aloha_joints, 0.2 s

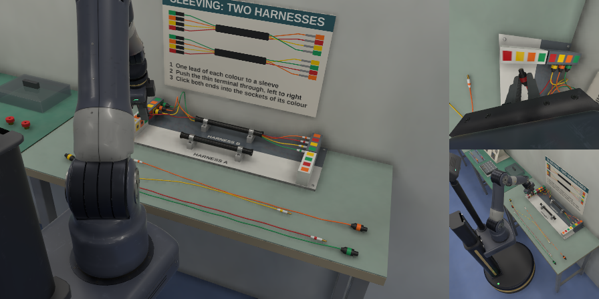R joints -31 35 92 -10 38 98, 500 234 86, 29 5 -96, 83 48 27, 15. Torso joints 456. Base. Camera -381 -430 691, 76 34 -55, 44 -89 6
[-0.534, 0.616, 1.599, -0.172, 0.657, 1.718, 0.13, 0.456, 0.000, 0.000, 0.000]

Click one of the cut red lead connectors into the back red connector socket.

[-0.498, 0.667, 1.604, -0.321, 0.472, 2.069, 0.00, 0.456, 0.000, 0.000, 0.000]
